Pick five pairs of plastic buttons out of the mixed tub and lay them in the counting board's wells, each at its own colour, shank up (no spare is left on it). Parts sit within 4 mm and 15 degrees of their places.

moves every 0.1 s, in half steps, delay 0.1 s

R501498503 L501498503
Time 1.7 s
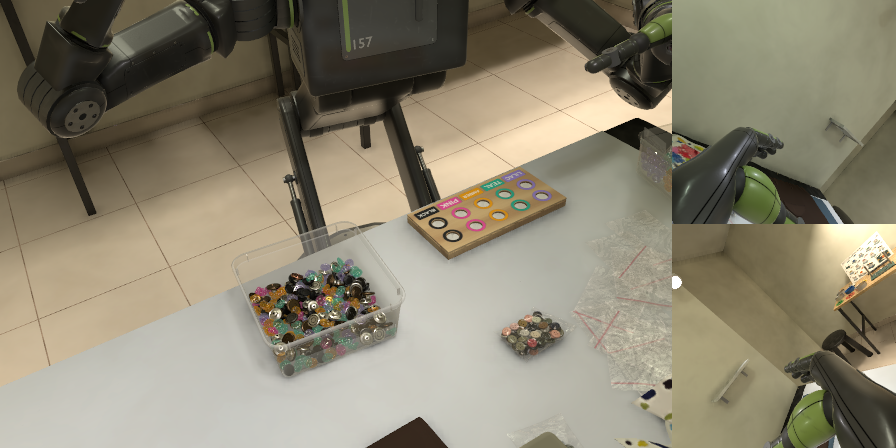C539 R448539404558508419419496442096t515488623i521606624m504606625r487607622l472604602e396596449 L569582406421512440443522579096t515512623i521394624m504394625r487393622l472396602e616635504

R501494503 L502494501
R501482503e500484500 L502482501e500484500
R502468501e499470502 L499468502e499468502
R502454501e500456500 L499454502e500456500
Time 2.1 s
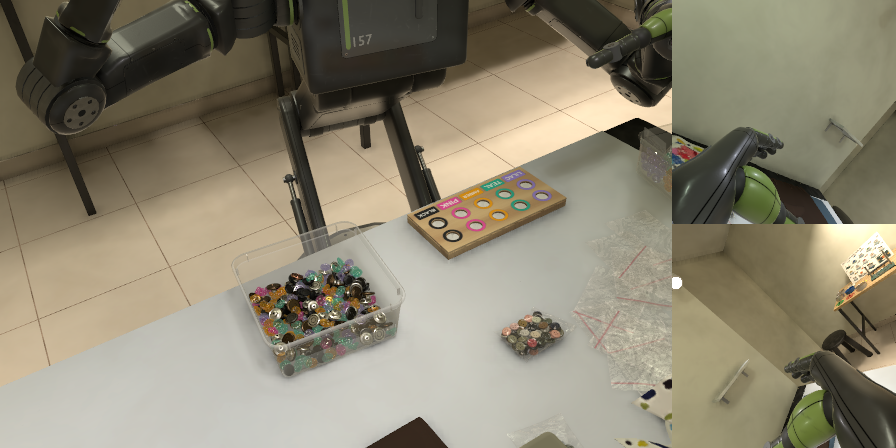C539 R448536404558508419419496442096t515488623i521606624m504606625r487607622l472604602e396595449 L569580406421512440443522579096t515512623i521394624m504394625r487393622l472396602e616634504

R501446503e503450495 L501448503e500454496
R501448503e503452495 L502448501e500454496
R501452503e501456498 L501452503e501456498
R500454500e500458500 L501454503e501458498
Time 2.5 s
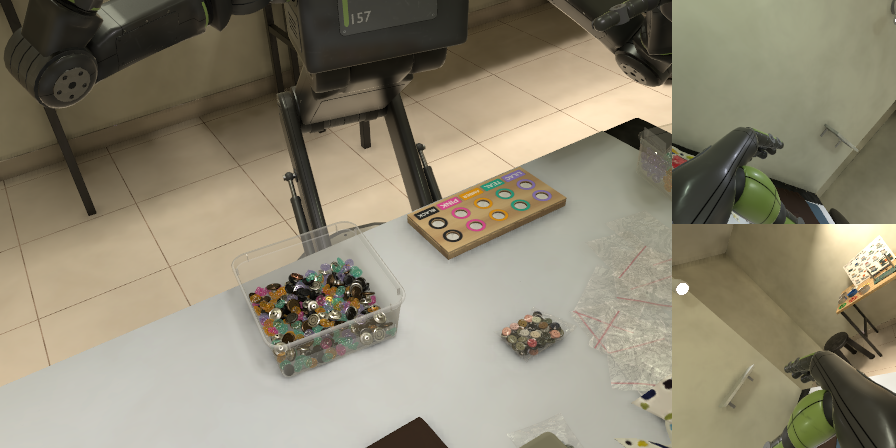C539 R448525404558508419419496442096t515488623i521606624m504606625r487607622l472604602e397585448 L569569406421512440443522579096t515512623i521394624m504394625r487393622l472396602e616624503

R499458502e500462500 L501458503e500460500
R501460503e499462502 L502460501e499460502
R501458503e499460502 L499460502e499460502
R501458503e499460502 L499460502e499460502
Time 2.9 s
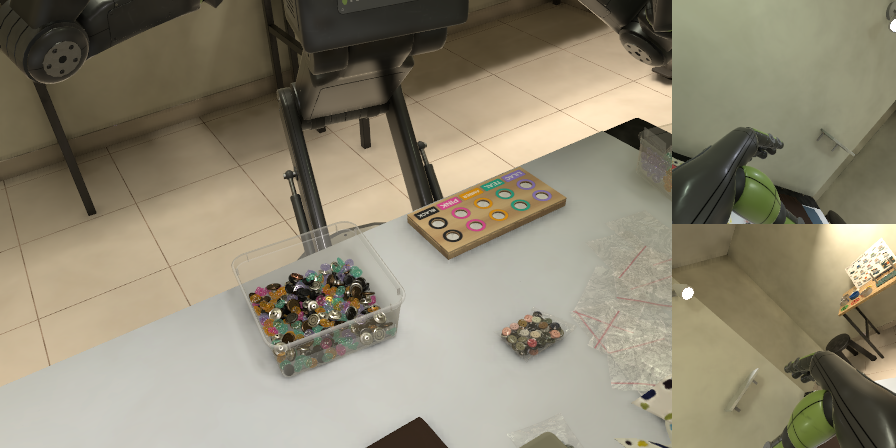C539 R448516404558508419419496442096t515488623i521606624m504606625r487607622l472604602e397576448 L569560406421512440443522579096t515512623i521394624m504394625r487393622l472396602e617615503

R501468503e493468508 L501468503e499464506
R501482503e493482508 L501482503e499478506
L501494503
hold
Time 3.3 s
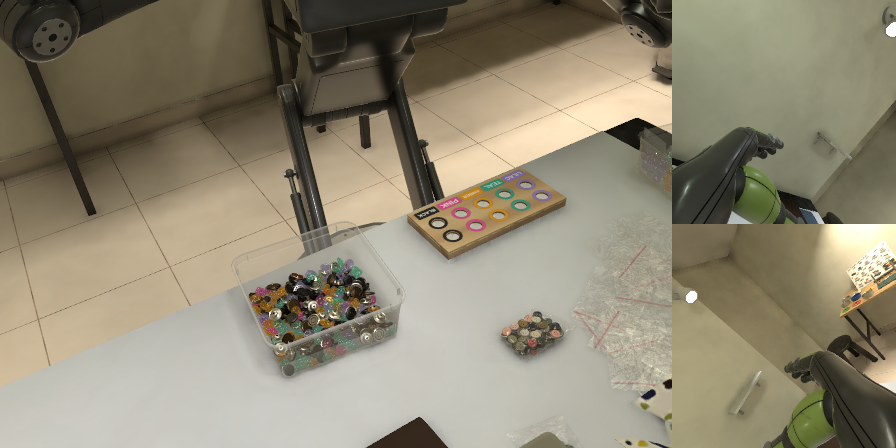C539 R448511404558508419419496442096t515488623i521606624m504606625r487607622l472604602e396569449 L569555406421512440443522579096t515512623i521394624m504394625r487393622l472396602e616608504

hold
hold
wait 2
Ri501500500r500487501l500497502
Ri502500500m501500500r500460494l502476507
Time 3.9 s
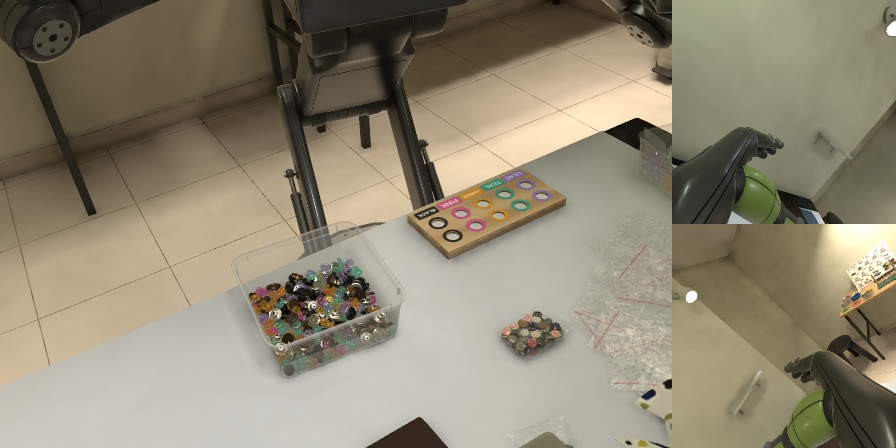C539 R448511404558508419419496442096t515488623i521606624m504606625r487607622l472604602e396569449 L569555406421512440443522579096t515512623i521394624m504394625r487393622l472396602e616608504

Ri502500500m502500500r502440468l506444494
Rm502500500r503451451l507440465
Rr503478455l504465454
Rl501493468
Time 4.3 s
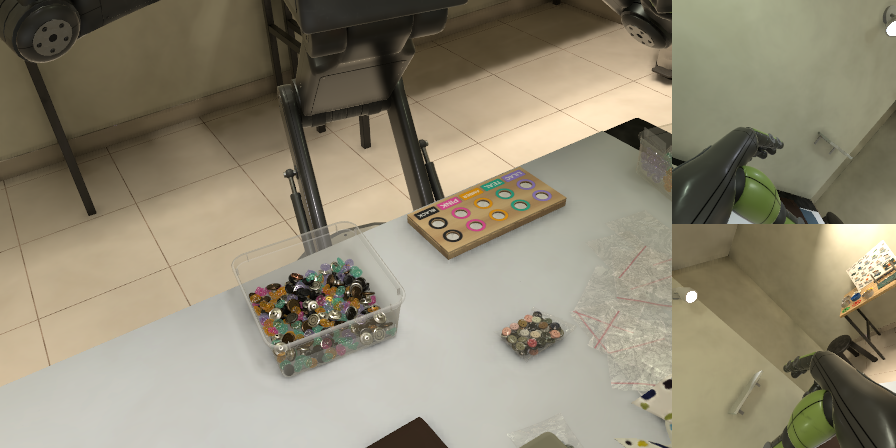C539 R448511404558508419419496442096t515488623i523605624m506606625r489544591l478546594e396569449 L569555406421512440443522579096t515512623i521394624m504394625r487393622l472396602e616608504

Rl500501487
Rr500500498
R501500503r500500499l501500498
R504504498501498505500
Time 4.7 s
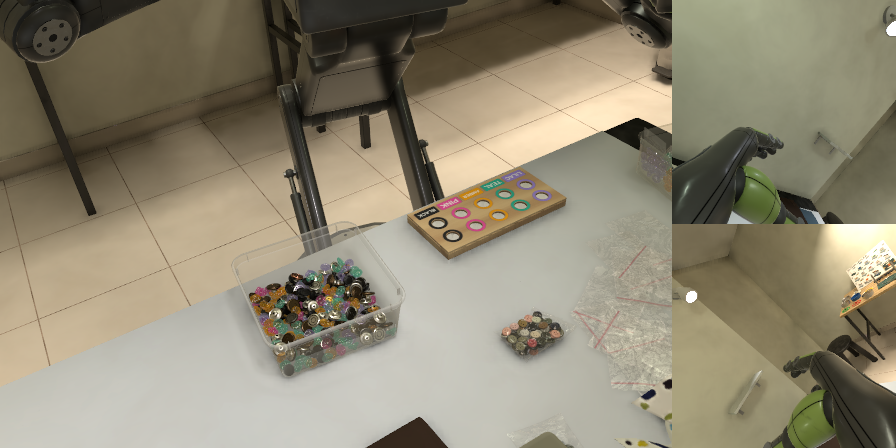C539 R448511404558508419419496442096t515488623i523606624m506606625r490540567l478539562e396569449 L569555406421512440443522579096t515512623i521394624m504394625r487393622l472396602e616608504

R507510488506496513500l500501499
R510520478510494518500e508504495
R513528470514492524500e510512492
R516538465516488532500e511512493
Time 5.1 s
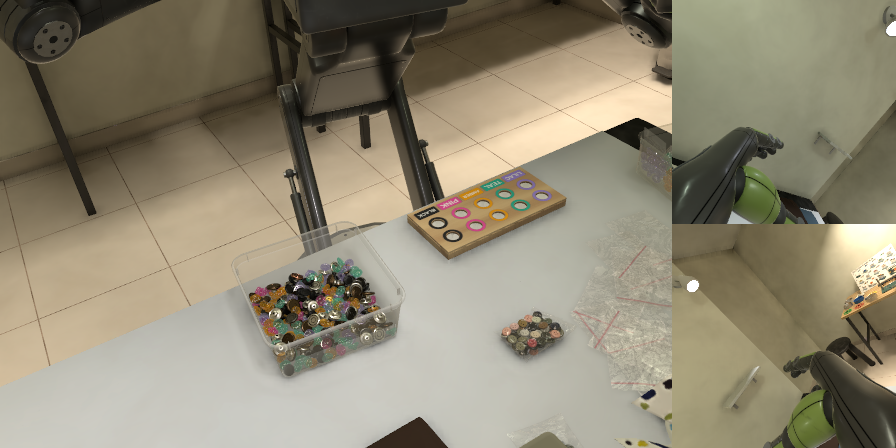C539 R449514401559516421421492439096t515488623i523606624m506606625r490540566l479539560e396570449 L569555406421512440443522579096t515512623i521394624m504394625r487393622l472396602e616608504

R517548459519486539500e508512495
R520558454521482543500e509516493
R523568453522478545500e511520493
R523578453523474548500e514522492
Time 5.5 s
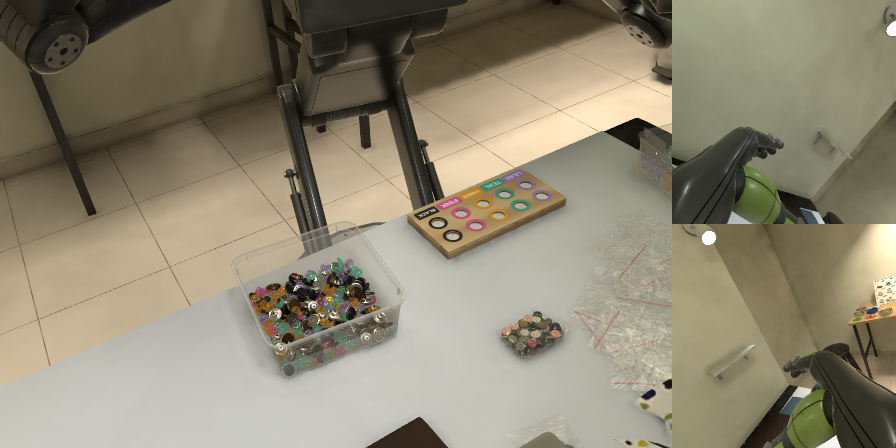C539 R453526392559543432432481429096t515488623i523606624m506606625r490540566l479539560e398573447 L569555406421512440443522579096t515512623i521394624m504394625r487393622l472396602e616608504

R521584452522468550500e512524495
R520592454521464552500e512526495
R517598459519462551500e511526497
R517604464520458549500e514528496
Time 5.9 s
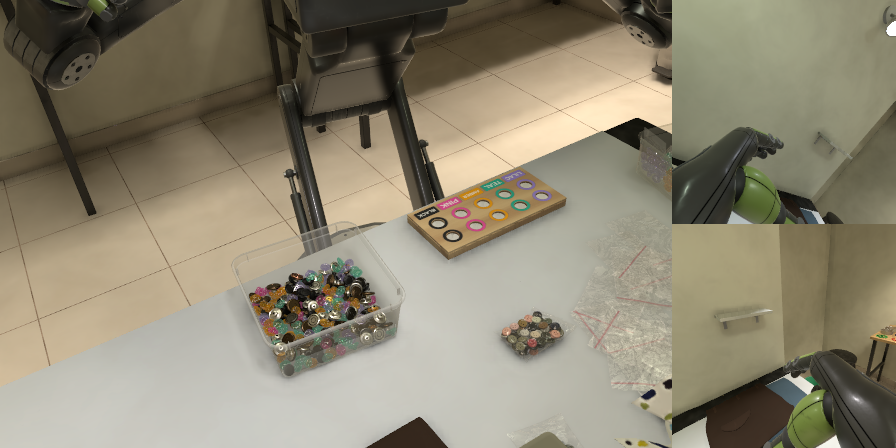C539 R457546382550574454459474413096t515488623i523606624m506606625r490540566l479539560e401578446 L569555406421512440443522579096t515512623i521394624m504394625r487393622l472396602e616608504

R515604467518456545500e513526498
R512606472515454541500e512526500
R510606478513454538500e514528499
R508600482510454534500e514528499
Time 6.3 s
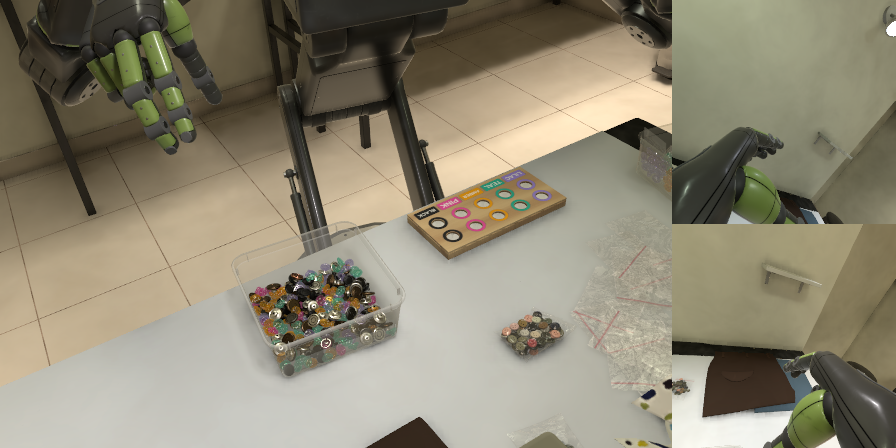C539 R460571375531593480499479402096t515488623i523606624m506606625r490540566l479539560e404584446 L569555406421512440443522579096t515512623i521394624m504394625r487393622l472396602e616608504

R506594485508456530500e511524502
R503588490508460526500e511522502
R503580495506464522500e511522502
R502570497503468518500e510520503
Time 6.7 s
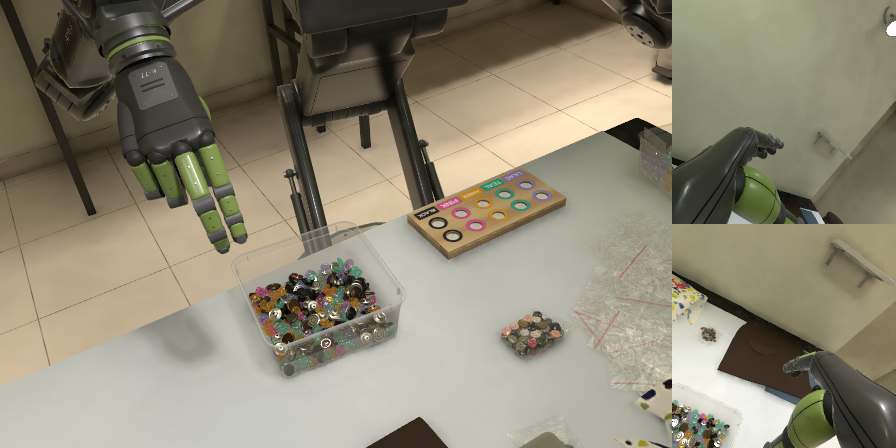C539 R460593372513599495535491407096t515488623i523606624m506606625r490540566l479539560e406589446 L569555406421512440443522579096t515512623i521394624m504394625r487393622l472396602e616608504

R501560498504472514500
R500548500503478511500
R499536502500484507500
R499522502500488504500
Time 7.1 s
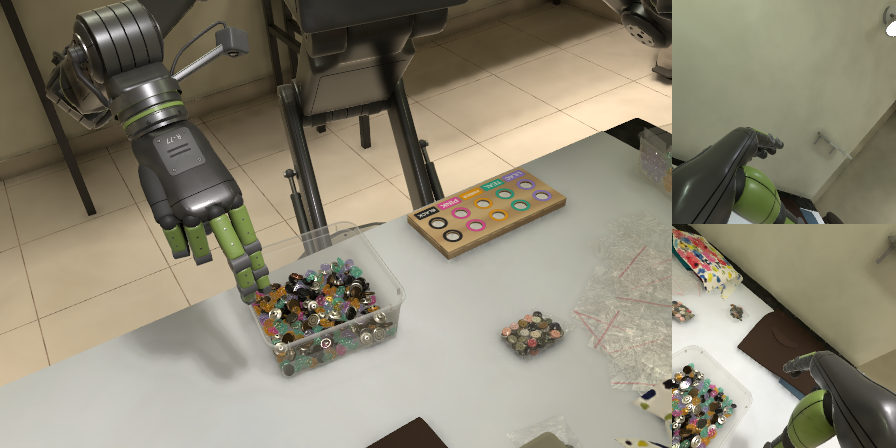C539 R460607371502600500554499416096t515488623i523606624m506606625r490540566l479539560e408593446 L569555406421512440443522579096t515512623i521394624m504394625r487393622l472396602e616608504

R499508502
hold
R501498503500500500500
hold
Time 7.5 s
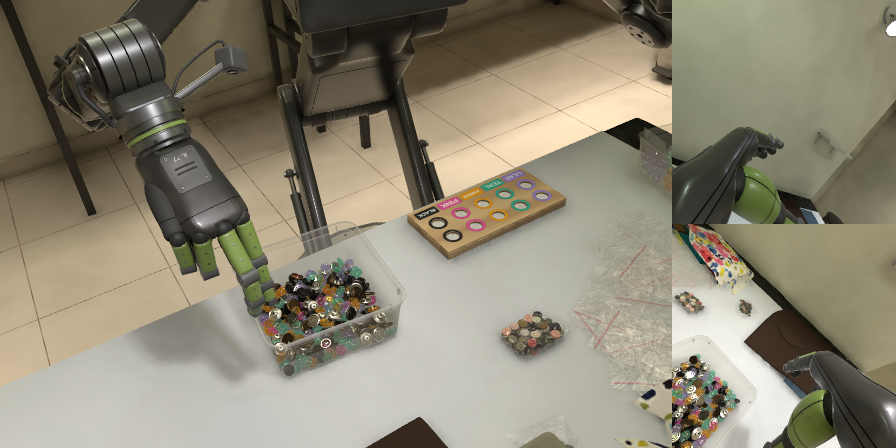C539 R460611371500600500559500419096t515488623i523606624m506606625r490540566l479539560e408593447 L569555406421512440443522579096t515512623i521394624m504394625r487393622l472396602e616608504

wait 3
R501494503
hold
R501496503
hold
hold
R508504507t500510501i500486501m500489500
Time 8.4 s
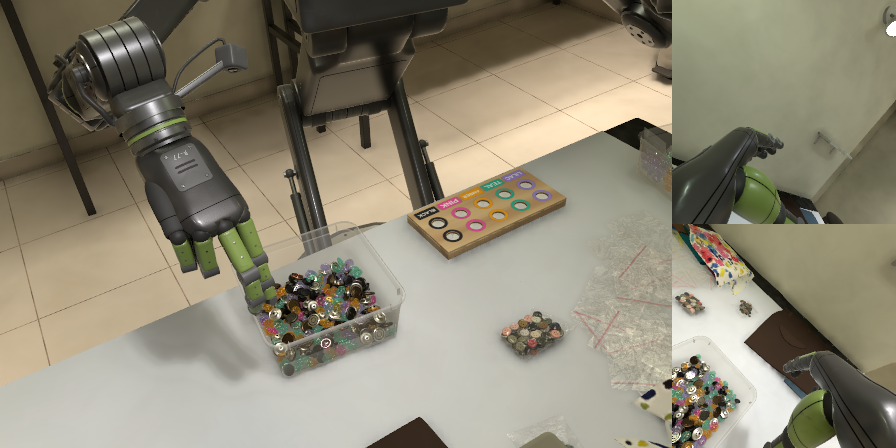C539 R460610371500600500559500419096t515488623i523606624m506606625r490540566l479539560e408593447 L569555406421512440443522579096t515512623i521394624m504394625r487393622l472396602e616608504

R517510510t500512501i500485501m500488500
R529518515t500514501i501488500m500488500
R537524520t500512500i501489500m500488500
R541526522t500512500i500488500m500488500
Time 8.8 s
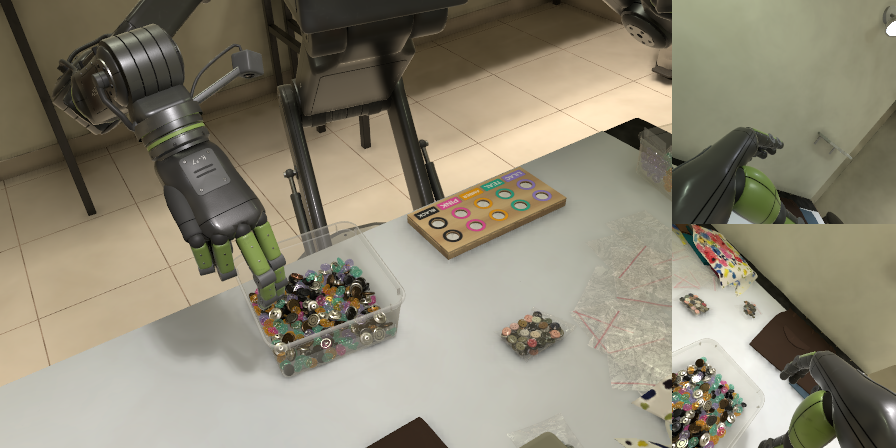C539 R463613373500600500559500419077t515500624i523590625m506594625r490540566l479539560e409595447 L569555406421512440443522579096t515512623i521394624m504394625r487393622l472396602e616608504

R542528523t500512500i500488500m500488500
R543528521t500511500i500488500m500488500
R540526519t500510500i500489500m500488500
R530520516t500509500i500495500m500493500
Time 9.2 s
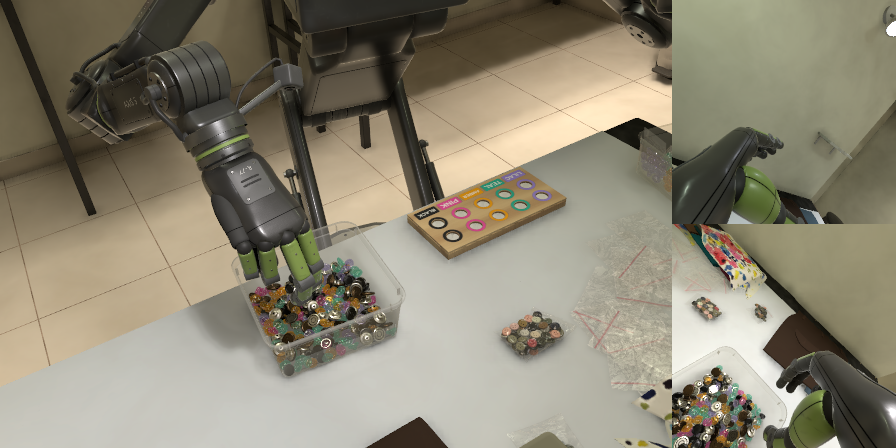C539 R473620378500600500559500419043t515517625i524573626m506576625r490540566l479539560e411599448 L569555406421512440443522579096t515512623i521394624m504394625r487393622l472396602e616608504

R521514512t500504500i500497500m500495500
R509504508t500503500m500497500
R502500504i500498500
Rt501509498i499495499m500495499r500501498l500500498
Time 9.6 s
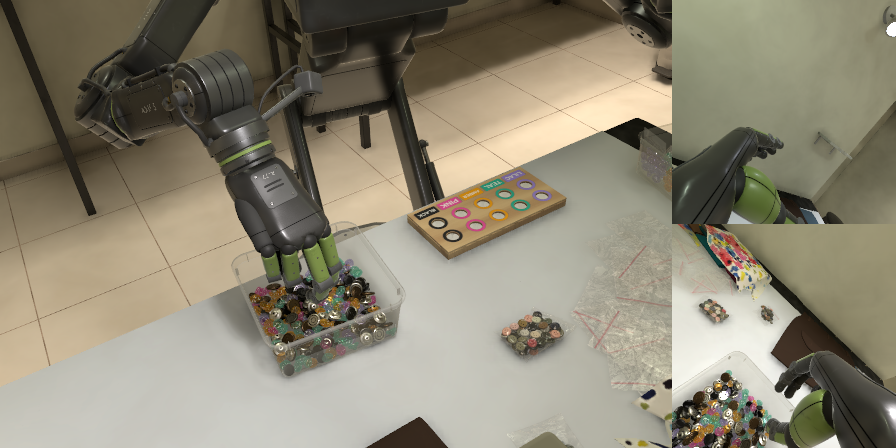C539 R477623379500600500559500419031t515523625i524569626m506569625r490540566l479539560e413602448 L569555406421512440443522579096t515512623i521394624m504394625r487393622l472396602e616608504

Rt500503499i500499499m500498499r500500499l500500499
Rt499500500i500501500m500501500l500499500
Rt499497501m500502501r500500501
R500502507499506502500
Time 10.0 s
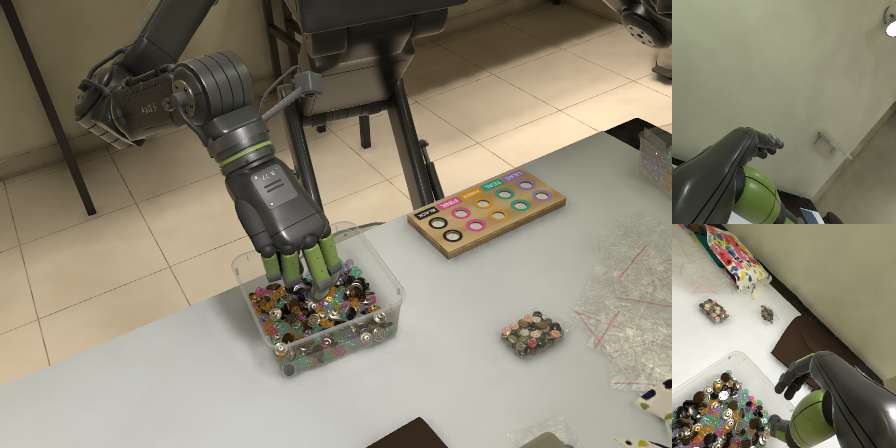C539 R477623379500600500559500419026t515526624i524567625m506568625r490540565l478539559e413602448 L569555406421512440443522579096t515512623i521394624m504394625r487393622l472396602e616608504

R503512515499518502500i500501500
R504526525500534500500
R506540536500548500500
R506548545500556500500
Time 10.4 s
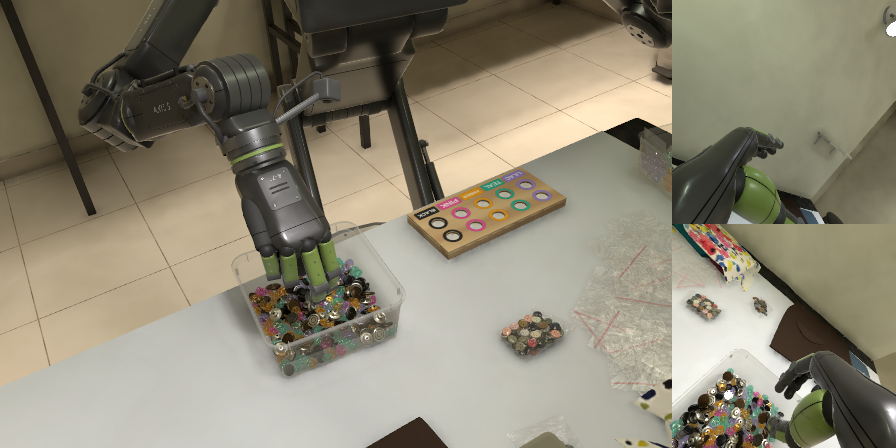C539 R478626382500600500547500412028t515525624i524568625m506569626r490540566l478539559e413604450 L569555406421512440443522579096t515512623i521394624m504394625r487393622l472396602e616608504

R506548545498560499500
R504542540498554499500
R503532530500540500500
R502518517502524501500
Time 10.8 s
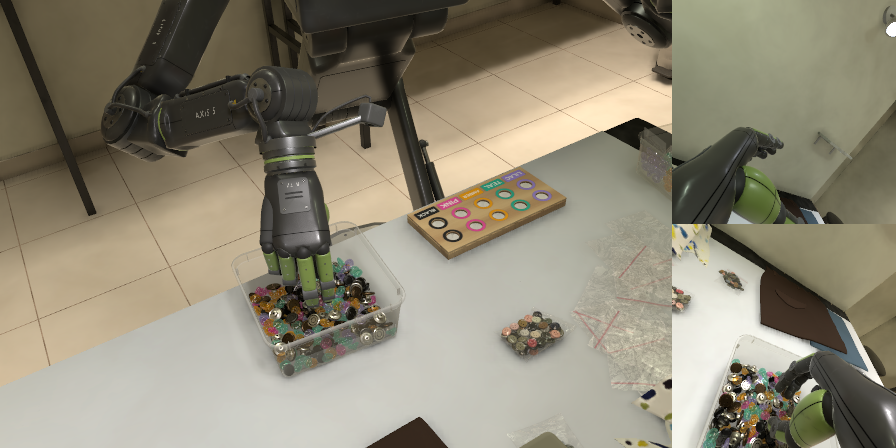C539 R479637392500600500503500400028t515525624i524569625m506569626r490540566l478539559e417613456 L569555406421512440443522579096t515512623i521394624m504394625r487393622l472396602e616608504

R500506507500510500500
R500500504499502502500
hold
hold
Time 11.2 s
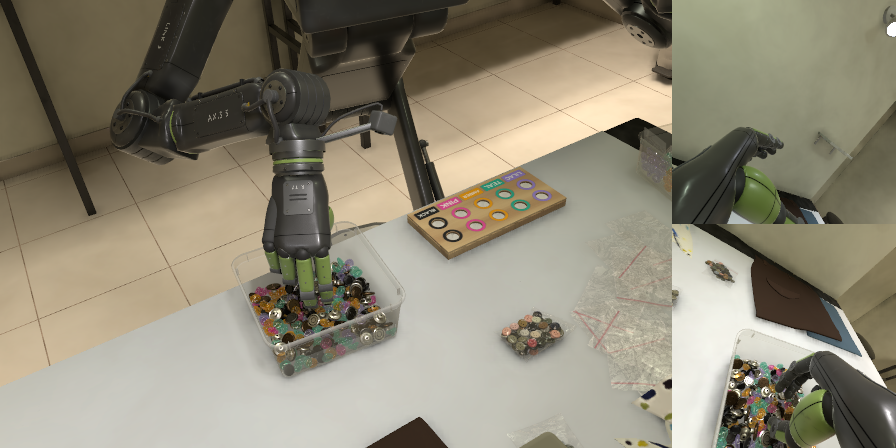C539 R479639394500600499496499400028t515525624i524569625m506569626r490540566l478539559e419615457 L569555406421512440443522579096t515512623i521394624m504394625r487393622l472396602e616608504

R497510501t500505500i500496500m500494500
R496520502
R497522505t500505500i500496500m500494499
R499518502t500504500i500495500m500494499
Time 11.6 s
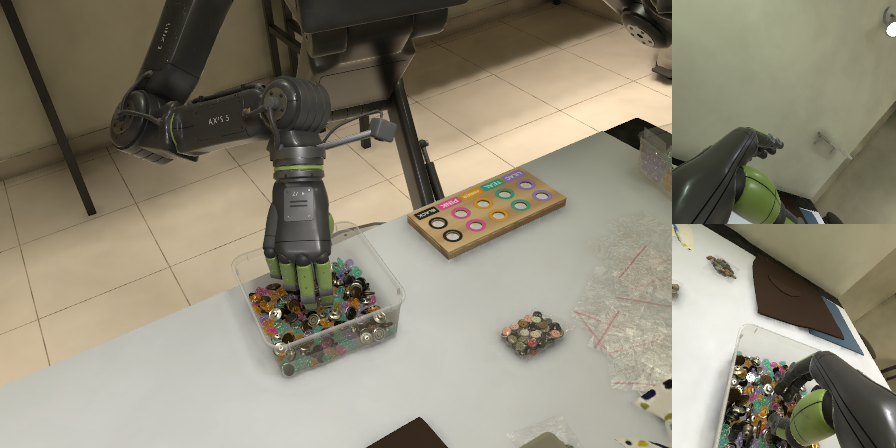C539 R479642394499600500496500400021t515528624i524566625m506564626r490540566l478539559e418616458 L569555406421512440443522579096t515512623i521394624m504394625r487393622l472396602e616608504

R499516502t500504500m500495500
R499512502t500504500i500495500m500496500
Rt501501499i500499499m500501500l501501500
Rt501506498i499498499m500500499r500500498l501501499
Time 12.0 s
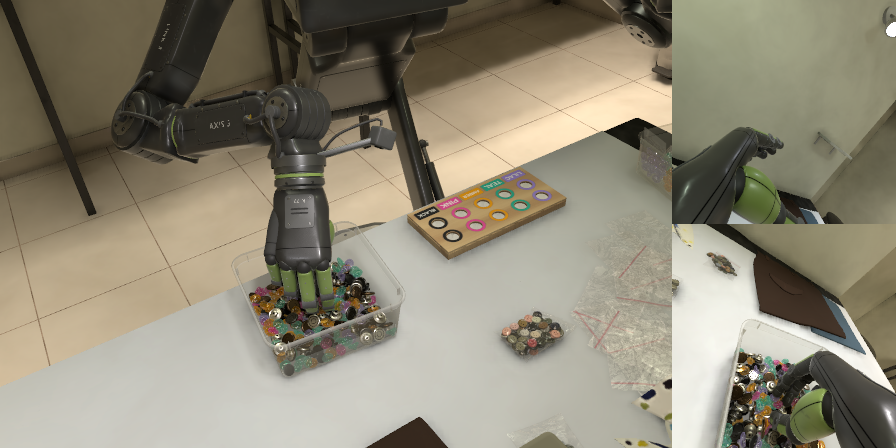C539 R479644394500600499496499400012t514532625i524561626m506557625r490540566l478539559e418617459 L569555406421512440443522579096t515512623i521394624m504394625r487393622l472396602e616608504

R499508502503500499500t501507498i499497499m500499499r500500497l501500497
Rl500500497
Rr500500497
Rr500500497l500500498
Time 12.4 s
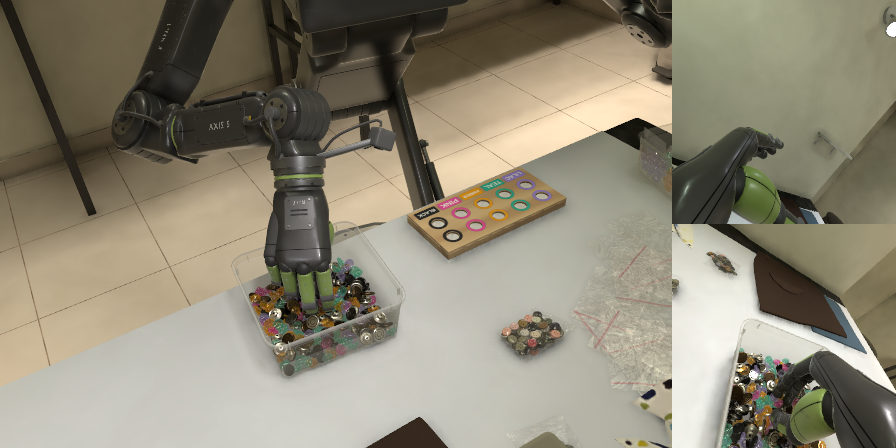C539 R478645394500600500496500400010t514534624i524561625m506558624r490540563l479539557e418617459 L570555406421512440443522579096t515512623i521394624m504394625r487393622l472396602e616608504

R500498504r500500497l501501498
R500490504r500500497l501501498
R501478503500500500500l500501498
R499466502t500503500i500499500m500498500r499501498
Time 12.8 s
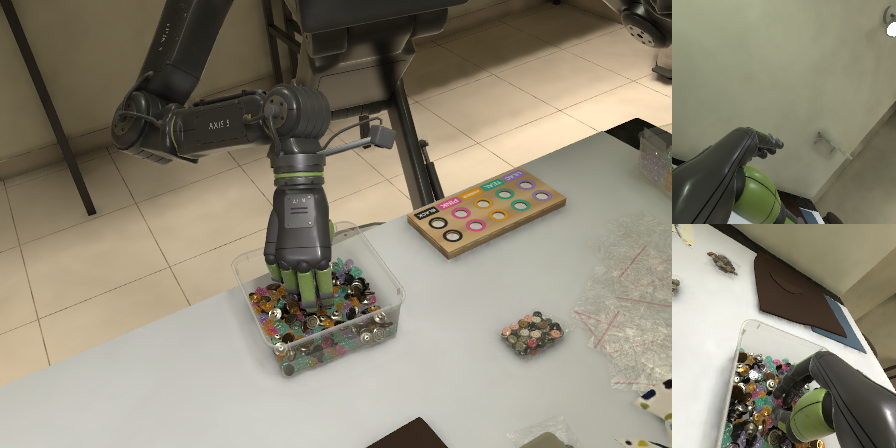C539 R479644394500600500496500400005t515538623i523558625m506557624r491540560l479540554e418617459 L569555406421512440443522579096t515512623i521394624m504394625r487393622l472396602e616608504

R499460502t500502500i500499500l500501499
R499462502t500499502i500498501m500498502r500500507l500499506
R499476502t499500501i500497500m500497501
R499492502t500501501i500496500m500496500
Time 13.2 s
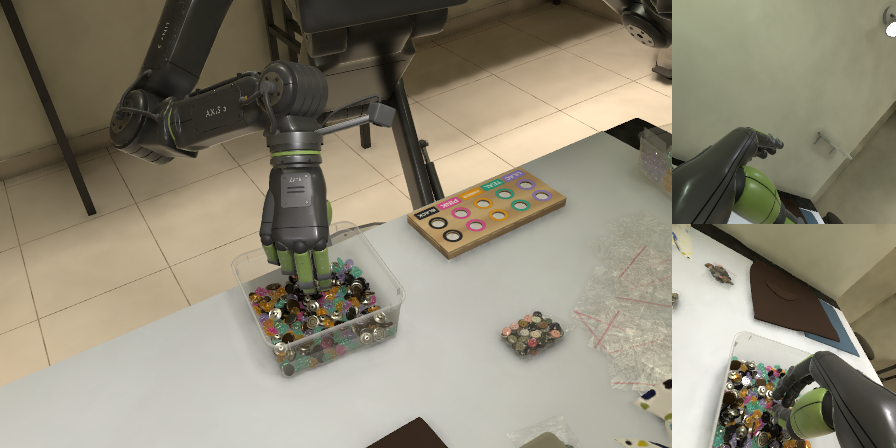C539 R479636394500600500496500400002t515539624i523557625m506555625r490540562l479540556e419615456 L569555406421512440443522579096t515512623i521394624m504394625r487393622l472396602e616608504

Rt500504500i500496500m500496500
Rt500504500i500496500
R499498502500498500500t500494500i500505500m500508500
R500498504500488500500t500484500i500515500m500514500
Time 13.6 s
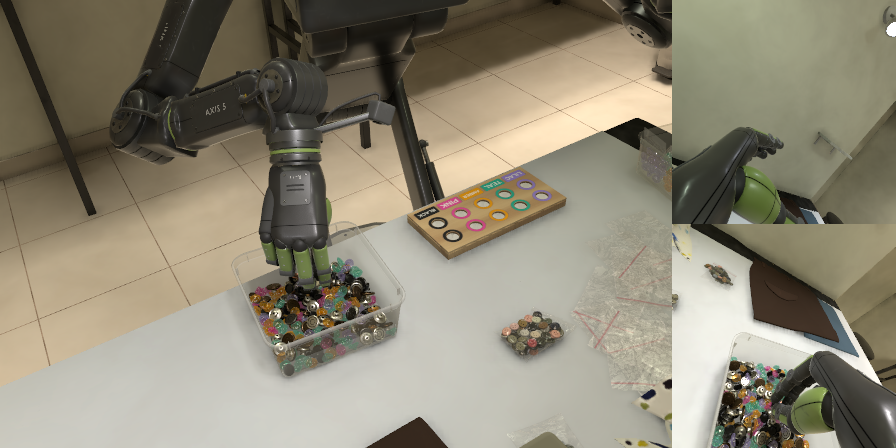C539 R479636394500600500496500400000t515541625i523553625m506552626r490540566l479539559e419615456 L569555406421512440443522579096t515512623i521394624m504394625r487393622l472396602e616608504

R498500508500476500500i500515500m500515500
R496502511500458500500
R495504513500446500500
R495502513500440500500
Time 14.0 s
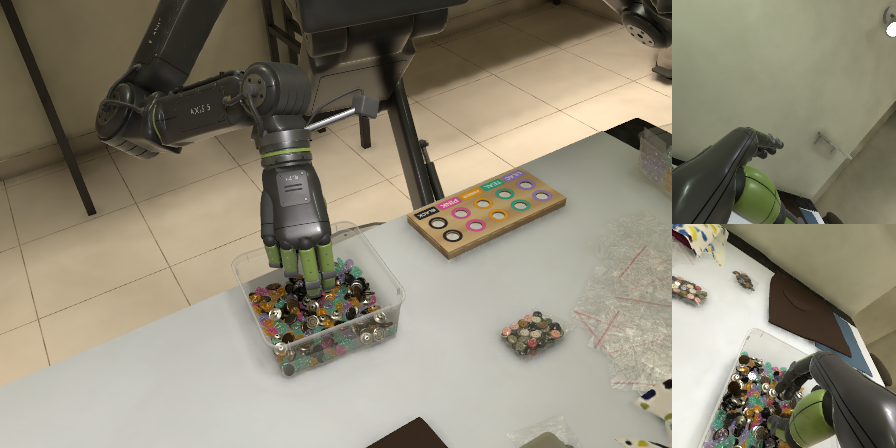C539 R478636395499600500514500401026t515526624i523568625m506567625r490540566l479539559e414613458 L570555406421512440443522579096t515512623i521394624m504394625r487393622l472396602e616608504

R495502513501438498500
R495504513501438498500
R495502513501438498500
R495502513501438498500
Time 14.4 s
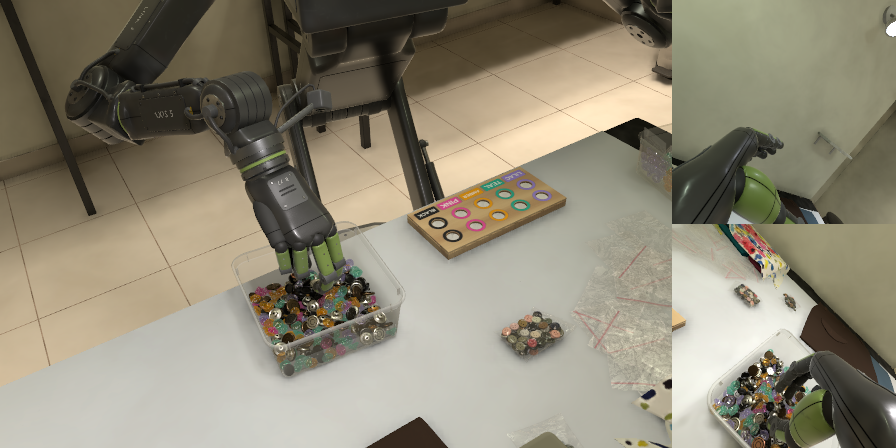C539 R477638398499600500562500421028t515525624i523568625m506568625r490540566l479539559e404607460 L569555406421512440443522579096t515512623i521394624m504394625r487393622l472396602e616608504

R495502513501438498500
R495502513500438500500
R497500512500438500500
R497502512500438500500
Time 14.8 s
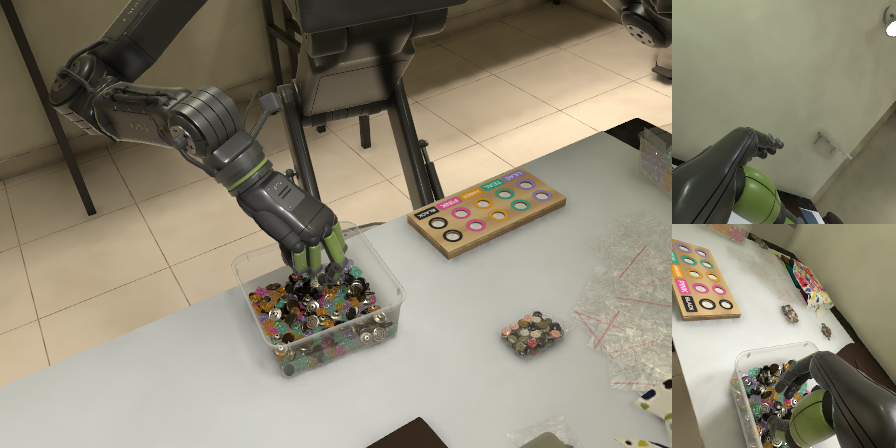C539 R476638400499600500590501457028t515525624i523568625m506568625r490540566l479539559e401602460 L569555406421512440443522579096t515512623i521394624m504394625r487393622l472396602e616608504

R496502511501436498500
R495502513501436498500
R496500514500438500500
R497500512500438500500
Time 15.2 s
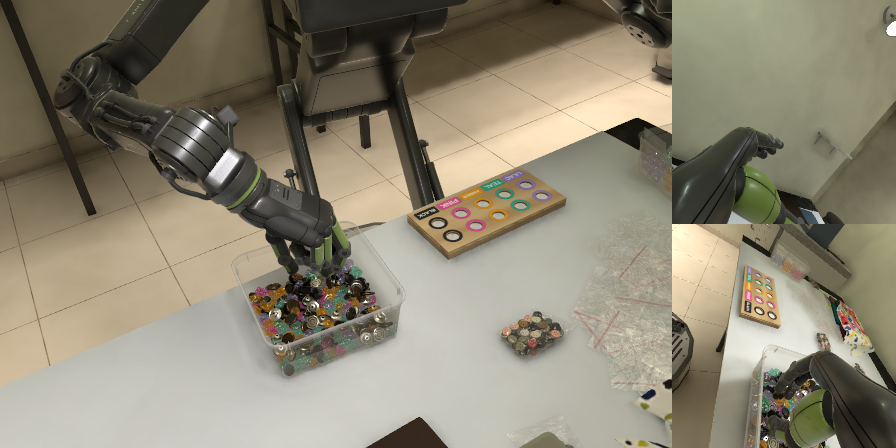C539 R475639403500600500600500503028t515525624i523568625m506568625r490540566l479539559e404601455 L569555406421512440443522579096t515512623i521394624m504394625r487393622l472396602e616608504

R497500510500440500500
R497500510500454500500
R498500508499468502500
R500500504500482500500
